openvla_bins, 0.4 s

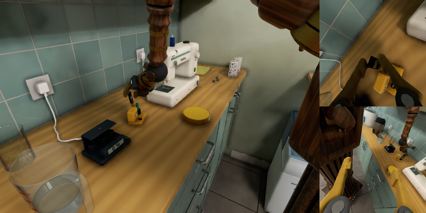R 502 -174 533, -80 56 -22, -51 -43 75, 100. L -121 -55 743, -54 29 79, 84 8 54, 29. Camera 416, -1 -88 -48

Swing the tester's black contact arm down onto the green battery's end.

128 128 128 128 128 128 255 139 131 125 98 143 172 62
